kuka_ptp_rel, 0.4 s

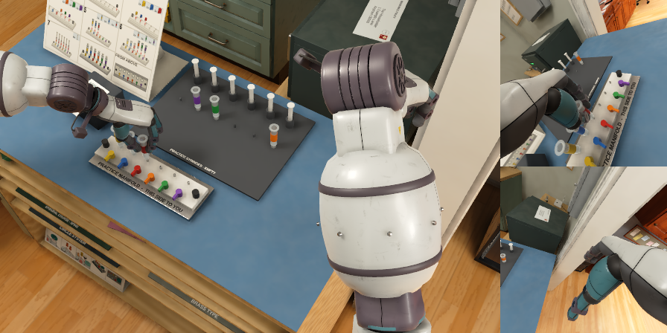R joints 114 31 -47 91 57 -109 42, 792 -155 492, 0 0 -100, 100 0 0, 119, tips 21 -14 152, 30 130 154, 6 130 155. L joints 127 85 -114 123 73 -45 22, 605 376 99, 1 -1 -100, -92 38 -1, 6, tips 22 -45 153, 34 -72 155, 9 -72 154. Torso joints 473. Base. Camera 285 -440 1189, 36 44 -82, 76 -65 -2

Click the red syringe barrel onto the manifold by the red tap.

R: PTP_REL {A1 -0.04, A2 0.00, A3 -0.02, A4 -0.14, A5 -0.02, A6 0.10, A7 -0.10}
L: PTP_REL {A1 -1.21, A2 0.56, A3 -0.43, A4 -0.06, A5 -1.03, A6 2.64, A7 0.19}
L: GRIP(0.0)
